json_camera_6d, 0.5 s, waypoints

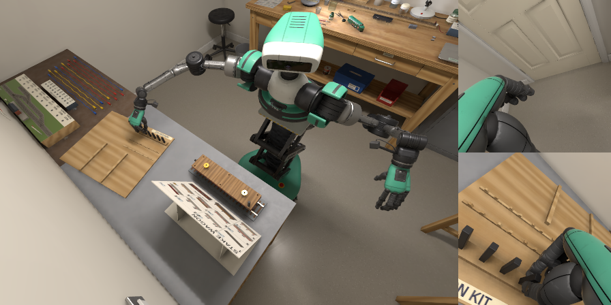R -488 -123 1235, 5 55 83, -49 74 -46, 0, tips 15 34 125, 16 52 126, 7 43 71, -10 40 63, -21 39 57. L 568 151 818, 6 54 84, 26 -82 51, 96, tips 15 12 123, 21 -106 124, 4 -106 125, -13 -107 122, -28 -104 102. Base. Camera 1826, -5 -55 -84
{"right": {"position": [-0.488, -0.123, 1.235], "rotation": [0.872, 0.382, -0.307, -0.487, 0.742, -0.461], "gripper": 0.000, "thumb": [0.015, 0.034, 0.125], "index": [0.016, 0.052, 0.126], "middle": [0.007, 0.043, 0.071], "ring": [-0.010, 0.040, 0.063], "little": [-0.021, 0.039, 0.057]}, "left": {"position": [0.568, 0.151, 0.818], "rotation": [-0.965, -0.187, 0.184, 0.256, -0.820, 0.512], "gripper": 0.096, "thumb": [0.015, 0.012, 0.123], "index": [0.021, -0.106, 0.124], "middle": [0.004, -0.106, 0.125], "ring": [-0.013, -0.107, 0.122], "little": [-0.028, -0.104, 0.102]}, "base": [0.000, 0.000, 0.000]}

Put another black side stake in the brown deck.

{"right": {"position": [-0.487, -0.164, 1.166], "rotation": [0.878, 0.372, -0.301, -0.476, 0.747, -0.464], "gripper": 0.000, "thumb": [0.017, 0.049, 0.120], "index": [0.018, 0.044, 0.122], "middle": [0.007, 0.043, 0.065], "ring": [-0.010, 0.040, 0.059], "little": [-0.021, 0.040, 0.053]}, "left": {"position": [0.568, 0.151, 0.818], "rotation": [-0.965, -0.187, 0.184, 0.256, -0.820, 0.512], "gripper": 0.096, "thumb": [0.015, 0.012, 0.123], "index": [0.021, -0.106, 0.124], "middle": [0.004, -0.106, 0.125], "ring": [-0.013, -0.107, 0.122], "little": [-0.028, -0.104, 0.102]}, "base": [0.000, 0.000, 0.000]}
